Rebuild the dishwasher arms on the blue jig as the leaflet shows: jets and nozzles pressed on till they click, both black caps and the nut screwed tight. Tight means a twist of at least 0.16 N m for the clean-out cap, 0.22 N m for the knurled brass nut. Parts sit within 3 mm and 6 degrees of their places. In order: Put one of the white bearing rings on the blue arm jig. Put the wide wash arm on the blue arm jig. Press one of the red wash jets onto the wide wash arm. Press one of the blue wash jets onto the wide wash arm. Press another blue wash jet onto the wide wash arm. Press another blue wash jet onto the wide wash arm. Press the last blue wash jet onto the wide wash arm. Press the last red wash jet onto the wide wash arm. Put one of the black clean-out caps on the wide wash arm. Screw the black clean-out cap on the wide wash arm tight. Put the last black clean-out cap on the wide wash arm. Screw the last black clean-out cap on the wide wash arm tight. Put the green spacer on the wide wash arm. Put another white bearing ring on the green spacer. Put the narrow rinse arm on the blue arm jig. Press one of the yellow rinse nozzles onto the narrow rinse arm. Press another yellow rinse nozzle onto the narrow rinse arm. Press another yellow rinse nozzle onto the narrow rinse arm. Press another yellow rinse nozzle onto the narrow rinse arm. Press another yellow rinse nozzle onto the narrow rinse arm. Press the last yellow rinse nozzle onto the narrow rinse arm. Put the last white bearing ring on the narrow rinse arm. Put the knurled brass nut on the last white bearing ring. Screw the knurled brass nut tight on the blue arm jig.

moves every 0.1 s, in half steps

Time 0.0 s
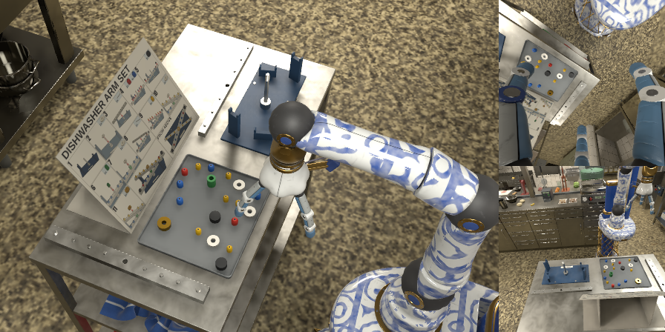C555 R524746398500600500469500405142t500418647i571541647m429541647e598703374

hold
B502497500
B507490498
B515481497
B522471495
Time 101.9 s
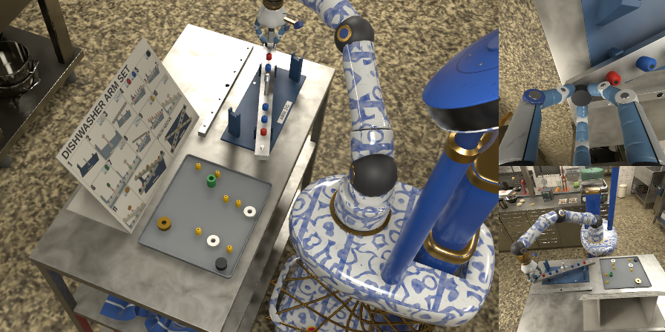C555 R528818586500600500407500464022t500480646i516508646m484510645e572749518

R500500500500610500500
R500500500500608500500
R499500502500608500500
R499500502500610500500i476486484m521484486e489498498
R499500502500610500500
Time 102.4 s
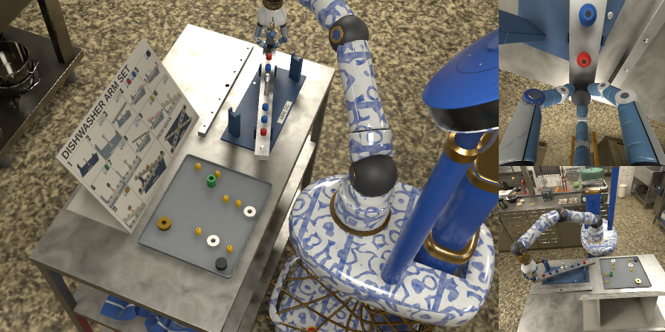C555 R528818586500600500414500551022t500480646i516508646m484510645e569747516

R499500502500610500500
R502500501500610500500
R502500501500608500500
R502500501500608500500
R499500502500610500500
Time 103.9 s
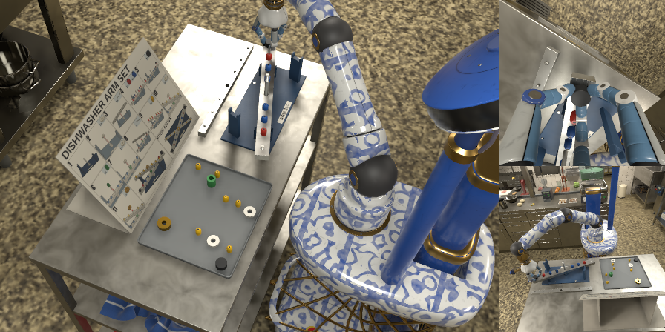C555 R529819586500600500592500462022t500480646i515509646m482509646e558744511

R502500501500604500500t500499500i501500500m500500499
R500500500500566500500t500499500m499500500
R499500502500516500500t500498500i501500500m499500500
R499498502500460500500t500498500i501501500m499500500
R499500502500416500500t500497500i503502500m497500500
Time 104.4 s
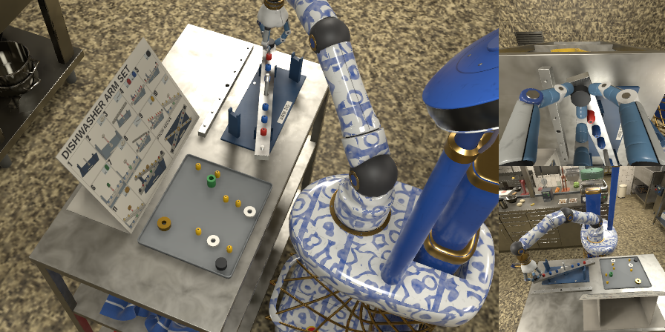C555 R529819586499600500560500420028t500477646i518510646m480511646e556744511

R500500500500394500500t500498500i503501499m498501499
R500500500500390500500
R500500500500390500500t500499500i503502500m499501500
R498500499500390500500m499501501e518502508
R498500499500390500500t500499500i502502501m499501501
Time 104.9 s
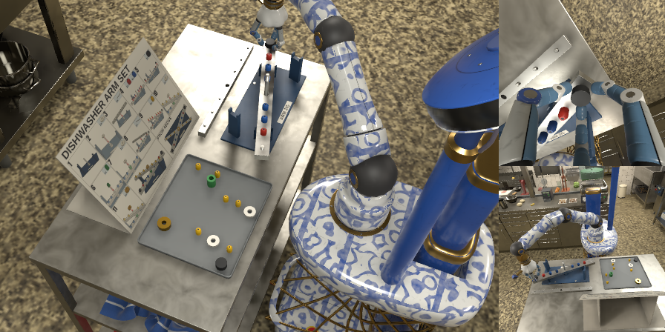C555 R529819587500600500600500503034t500475646i521512646m478512645e560744513

R500500500500392500500
R500500500500392500500t500499501i501501501
R498500499500390500500m500501500
R499500497499392502500t500499500
R498498499499392502500e520508509
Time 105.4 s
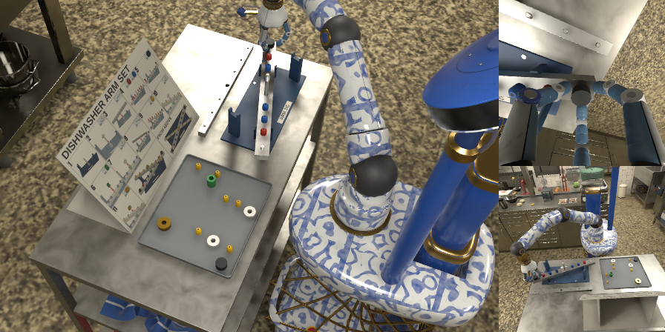C555 R528819586500600500543500590038t500473647i523513647m477513646e563745514

R500498500500390500500
R502500501500390500500
R500500500500390500500
R500500500500392500500
R501500498500392500500
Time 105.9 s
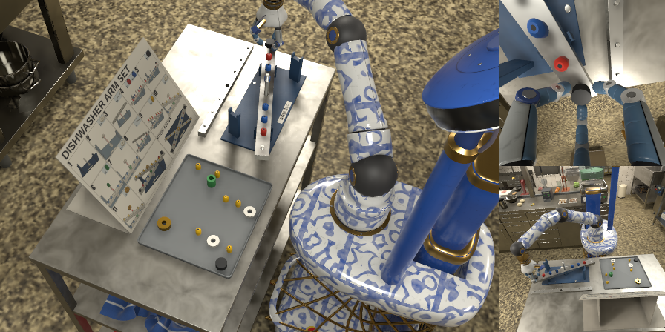C555 R529818587500600500447500585038t500473646i523513647m477513646e567747516

R499500497500392500500
R498498499500390500500e516510509
R500498500500392500500
R502500501500392500500
R500500500500392500500
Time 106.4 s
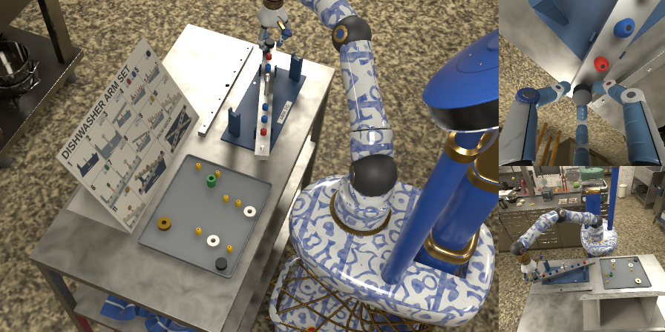C555 R529818586500600500400500501038t500473646i523513647m477513646e571748518

R498500499500392500500
R500500500500390500500
R500500500500390500500
R500500500500392500500t500502500i497498500m502499500e514514508
R500500500500392500500t500505500i495497500m504498500
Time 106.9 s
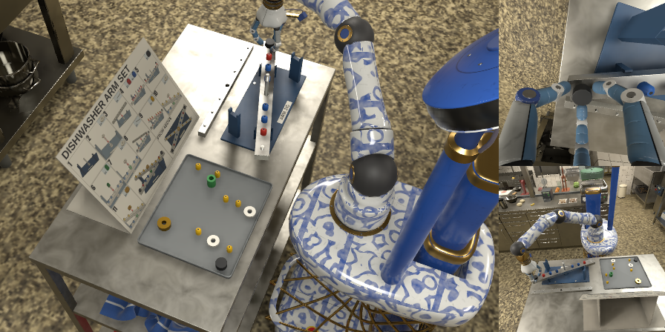C555 R528818586500600500445500417037t500473646i523513647m477513646e573751519

R500500500500398500500
R498500499500434500500t500505500i495497500m504498500
Rt500505500i495497500m504498500
Rt500505500i500499499m504498500
Rt500503498i495496497m504497498
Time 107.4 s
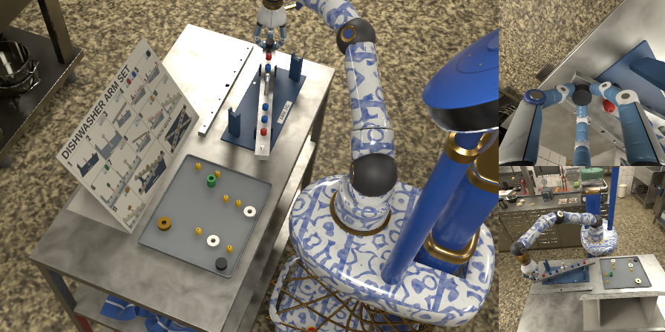C555 R529818586500600500490500400026t500480647i518511647m482511647e574752520

R500502500t500511494i484490491m514492492
Rt500515492i479487488m518489489
hold
hold
R500498500500544500500t500513494i482488490m517490491
R500498500500588500500
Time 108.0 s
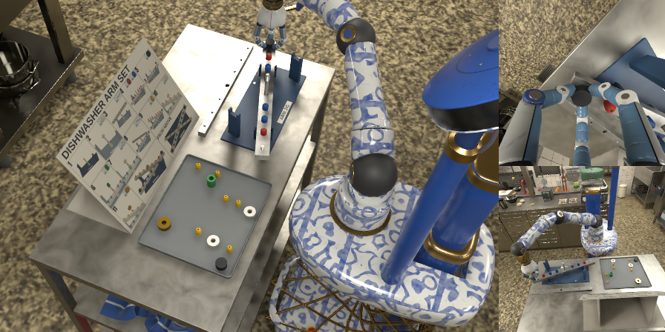C555 R529819586500600500479500402023t500481646i516510646m484510646e574752520

R500500500500608500500t500515494i480487489m518489490
R499500502500608500500t500517492i477486486m520487488e493494496
R502498501500610500500t500519490i475485484m522486486
R500500500500610500500t500520490i474485483m522485485
R500500500500610500500
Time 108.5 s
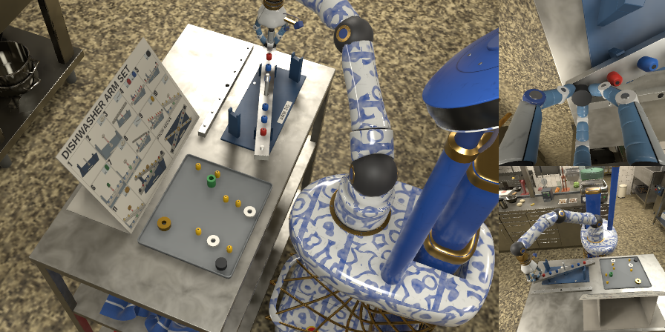C555 R529819586500600500407500464022t500481646i516510646m484510645e572749518

R499500502500610500500
R502498501500610500500
R500498500500608500500e491494495
R500500500500608500500
R500500500500610500500
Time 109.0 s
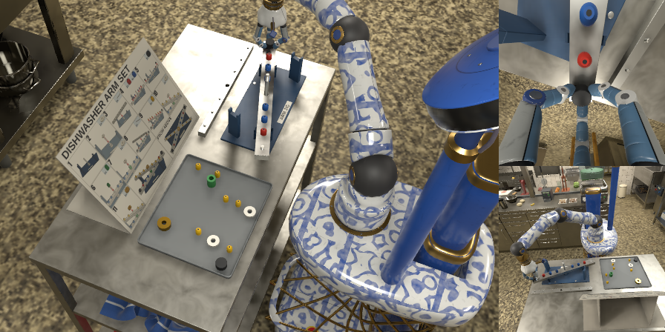C555 R529819586500600500420500559022t500481646i516510646m484510645e569747517

R500498500500610500500
R502498501500608500500
R500500500501608498500e489496496
R500500500501610498500
R500500500500610500500
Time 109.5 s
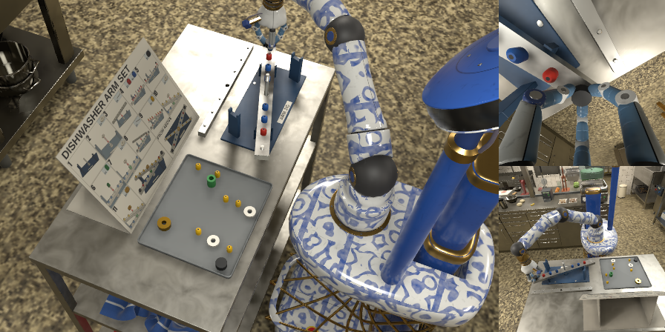C555 R528819586500600500507500600022t500481646i516510646m484510645e565746515

R500498500500608500500
R500498500500610500500
R500500500500608500500
R500500500500610500500
R500498500500610500500e489496496
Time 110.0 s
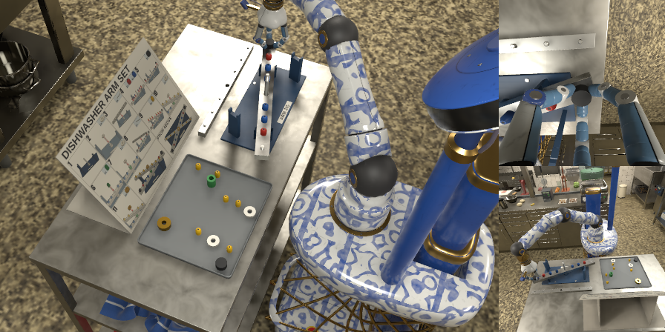C555 R528819586500600500588500548022t500481646i516510646m484510645e561744513

R500498500500608500500
R502500501500608500500
R502500501498610499500
R500498500498608499500t500516493i481488489m517488490
R500500500501610498500t500505498i493495497m506496497
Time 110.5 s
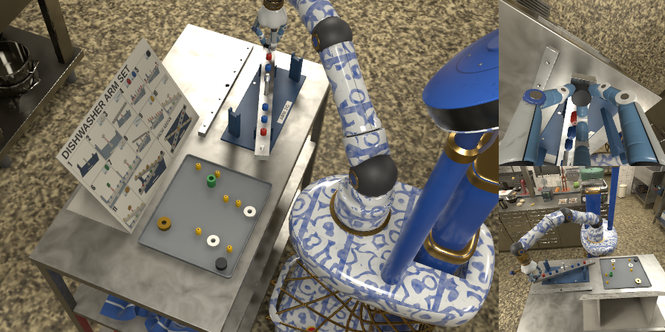C555 R528819586500600500588500453022t500481646i516510646m483510646e557744511

R500500500501602498500t500499500i501500500m500501500
R499498502500566500500t500499500m500501500
R501498503500518500500t500498500i501501500m499500500e505502503
R500498500500460500500t500498499i501501499m498500499
R500498500500414500500t500495500i505503500m496501500
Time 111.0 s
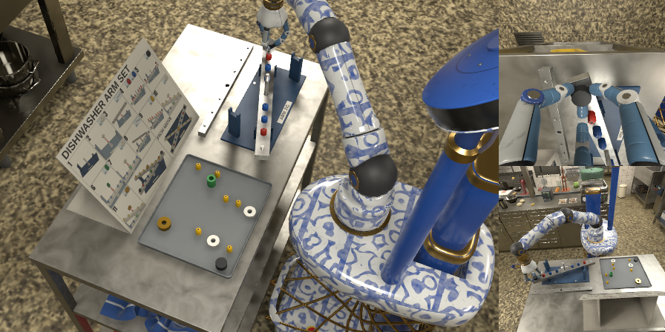C555 R528819586500600500565500424028t500478646i518511646m481512646e556744511

R500498500500394500500i505502500m496502500
R501500498500390500500
R501500498500390500500
R500500500500392500500i501500500
R500498500500390500500
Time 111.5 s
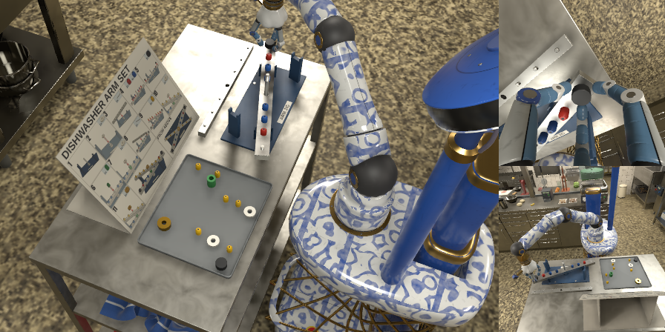C555 R528819586500600500600500503037t500474646i523513647m477514646e560744512

R500498500499390502500e520504509
R500498500499390502500
R500500500500392500500
R498500499500392500500
R498500499500390500500
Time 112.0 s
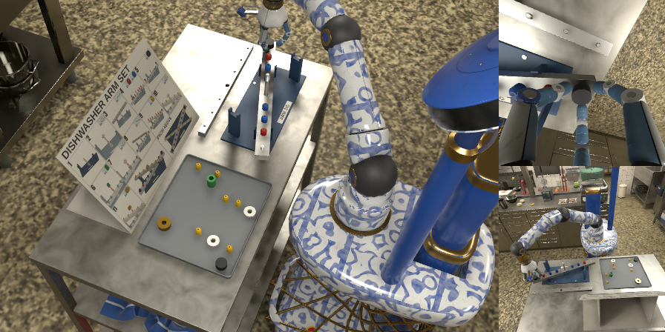C555 R528819586500600500552500585038t500474646i523513647m477514646e564745514

R502500501500390500500e518508508
R500498500500392500500
R500498500500392500500
R498500499500392500500
R501500498500392500500
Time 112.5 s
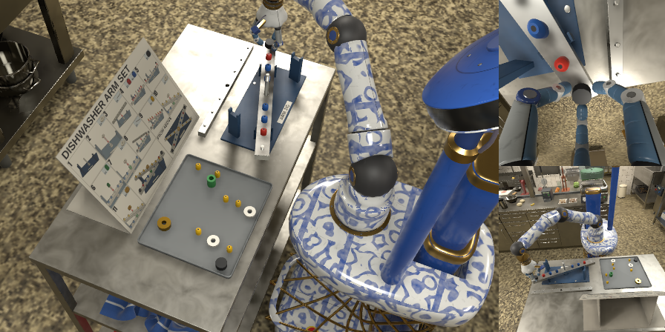C555 R528818586500600500448500585038t500474646i523513647m477514646e567746516

R500500500500390500500
R500498500500390500500e516510509
R500498500500390500500
R500500500500392500500
R498500499500392500500
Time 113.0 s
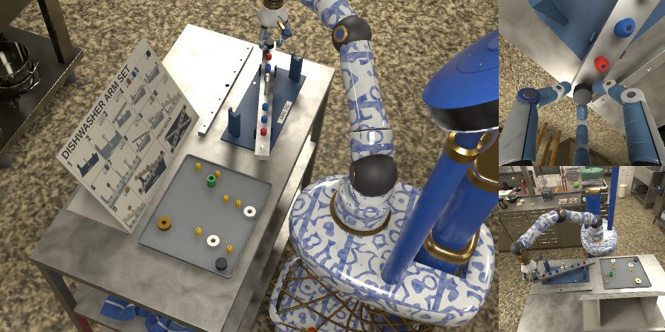C555 R529818586500600500400500502038t500474646i523513647m477514646e571748518

R500498500500390500500
R500498500500392500500
R500500500500392500500e514514508
R500500500500390500500t500502500i498499500m502499500
R500500500500392500500t500504500i496498500m504497500
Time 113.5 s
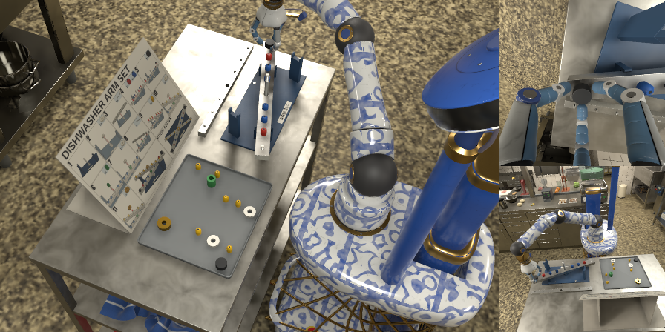C555 R529818587500600500444500417037t500474646i523513647m477514646e574751519

R498500499502398501500t500504500
R500500500502434501500t500504500i496497500m504497500
Rt500504500i496497500m504498500
R500500500t500504500i496497500m501499500
Rt500503499i495497498m505497498
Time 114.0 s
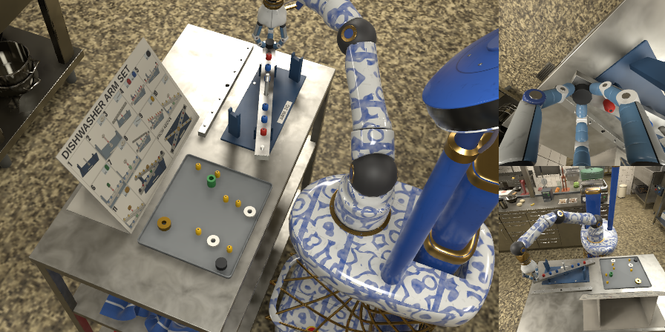C555 R529818586500600500490500400027t500479647i518511647m481511647e575752520

Rt500511495i485491492m515492493
Rt500515492i481488488m520489489
R500500500500508500500i481488488
R500500500500544500500t500515492i480488488m520488488
R500498500500584500500t500516492i480488488m520488488
R500498500500604500500t500517492i478488487m521487487e493494496
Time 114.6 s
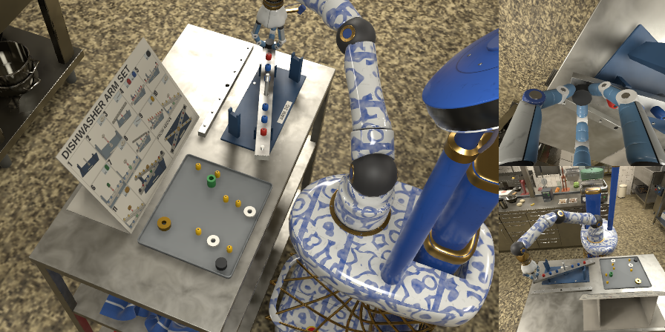C555 R528819586500600500469500405024t500481646i517510646m483511646e574751519

R500498500498608499500t500519490i475487484m524485484
R500498500498610499500t500521488i472485481m526483482
R500498500500610500500
R502498501500608500500t500521489
R502498501500608500500
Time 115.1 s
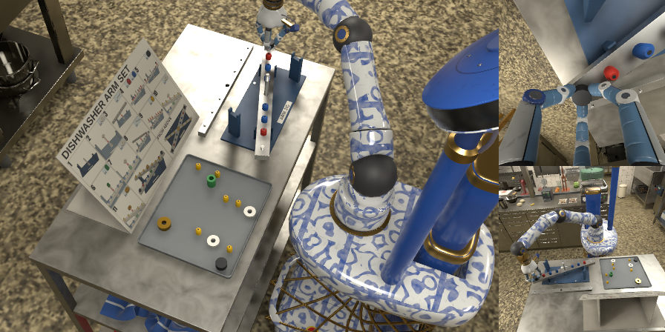C555 R528819586499600500404499474023t500481645i517509646m484510645e571749518

R500498500501610498500e491492495
R500498500501610498500
R502498501500608500500
R502498501500610500500
R500498500500610500500i472487482m524483483
